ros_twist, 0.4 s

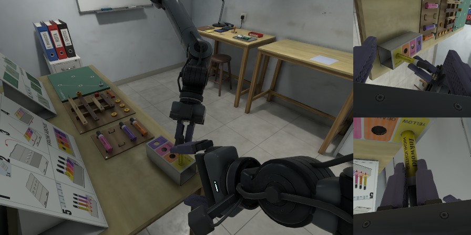R 115 -105 924, 52 46 -72, -66 75 0, 16. L 198 36 1005, 18 -79 -59, -8 -61 79, 94. Base. Camera 348 253 1332, -42 -69 -58, -85 52 -1

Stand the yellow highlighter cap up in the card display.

right_twist: {linear: {x: -0.003, y: 0.001, z: -0.088}, angular: {x: 0.00, y: 0.00, z: 0.00}}
right_gripper: {position: 0.009}
left_twist: {linear: {x: 0.000, y: 0.000, z: 0.000}, angular: {x: 0.00, y: 0.00, z: 0.00}}
left_gripper: {position: 0.094}
cmd_vel: {linear: {x: 0.000, y: 0.000}, angular: {z: 0.000}}
